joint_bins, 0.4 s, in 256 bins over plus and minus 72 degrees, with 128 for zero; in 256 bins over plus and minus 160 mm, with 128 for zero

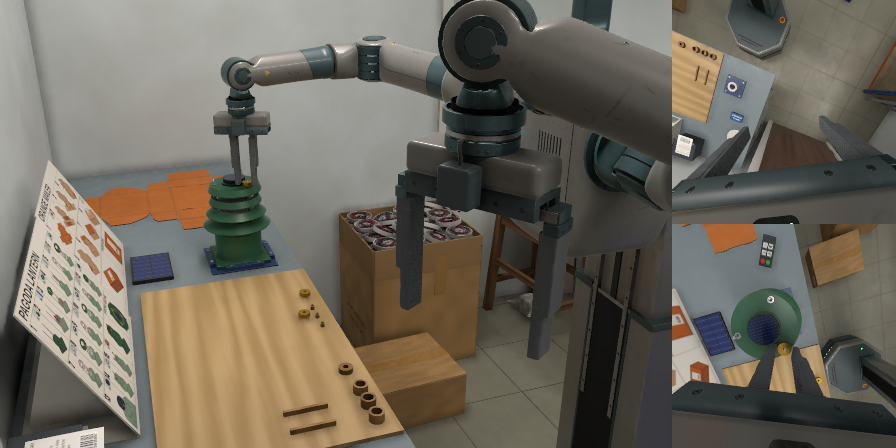R joints 104 77 -106 85 -86 88 120, 539 -635 231, 0 0 -100, -93 37 0, 29. L joints 126 72 -100 106 -72 110 -111, 478 477 438, 0 0 -100, -54 84 0, 128. Torso joints 764. Base. Camera 748 1001 770, -24 -90 -38, -96 27 -2

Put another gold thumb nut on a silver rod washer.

131 130 131 138 128 134 120 57 128 128 128 128 128 128 128 255 128 128 128 128
